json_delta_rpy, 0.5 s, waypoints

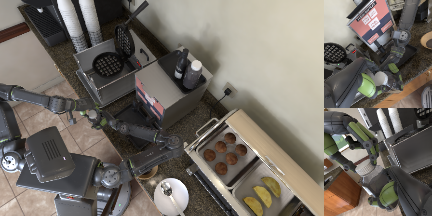R 339 -6 162, -32 86 -40, 93 37 3, 57, tips 18 9 124, 21 80 125, 4 82 125, -13 84 122, -28 82 109. L 345 -16 255, -1 -3 -100, -68 73 -2, 36, tips 16 -22 124, 23 -74 126, 5 -72 125, -10 -43 56, -22 -41 51. Camera -59 -375 1285, 45 -1 -90, 15 -98 9

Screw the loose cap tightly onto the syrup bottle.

{"right": {"position": {"x": 0.0, "y": -0.1, "z": -0.1}, "rotation": {"roll": -0.1, "pitch": 0.5, "yaw": 1.3}, "grip": 1.00, "thumb": {"thumb_x": -3.8, "thumb_y": -18.6, "thumb_z": -0.6}, "index": {"index_x": -0.8, "index_y": 24.8, "index_z": -0.7}, "middle": {"middle_x": -0.1, "middle_y": 19.6, "middle_z": 0.4}, "ring": {"ring_x": 0.0, "ring_y": 17.6, "ring_z": 0.1}, "little": {"little_x": -0.1, "little_y": 18.9, "little_z": -4.9}}, "left": {"position": {"x": -1.1, "y": 0.6, "z": 0.7}, "rotation": {"roll": 0.2, "pitch": 0.4, "yaw": -0.9}, "grip": 0.16, "thumb": {"thumb_x": -4.1, "thumb_y": -37.8, "thumb_z": -13.8}, "index": {"index_x": -1.2, "index_y": 21.0, "index_z": -5.1}, "middle": {"middle_x": 1.0, "middle_y": 20.3, "middle_z": -8.4}, "ring": {"ring_x": 0.0, "ring_y": -0.4, "ring_z": 0.0}, "little": {"little_x": 0.4, "little_y": 0.0, "little_z": 0.1}}}
